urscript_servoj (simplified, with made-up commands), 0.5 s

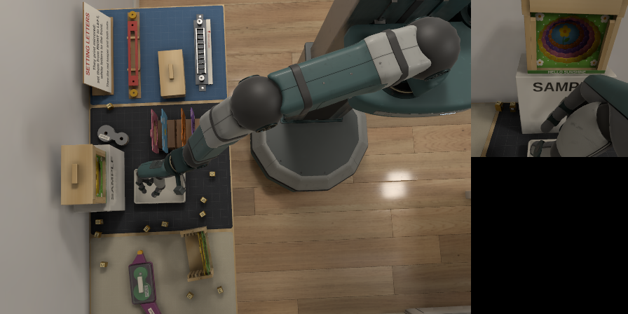R joints 73 80 83 -32 53, 292 -615 158, 57 -21 -79, -38 -93 -2, 6, tips 15 32 124, 15 62 126, 6 44 74. Torso joints 935. Base. Camera 349 -376 1398, -12 1 -99, 3 100 1
servoj([1.2657, 1.3882, 1.4474, -0.5630, 0.9276])
rq_move(239)
set_thumb([0.015, 0.032, 0.124])
set_index([0.015, 0.062, 0.126])
set_middle([0.006, 0.044, 0.074])
set_torso([0.935])
set_base([0.000, 0.000, 0.0000])

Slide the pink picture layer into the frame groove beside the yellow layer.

servoj([1.2631, 1.3894, 1.4454, -0.5619, 0.9285])
set_thumb([0.015, 0.031, 0.124])
set_index([0.015, 0.062, 0.125])
set_middle([0.006, 0.044, 0.075])
set_base([-0.131, 0.000, 0.0000])
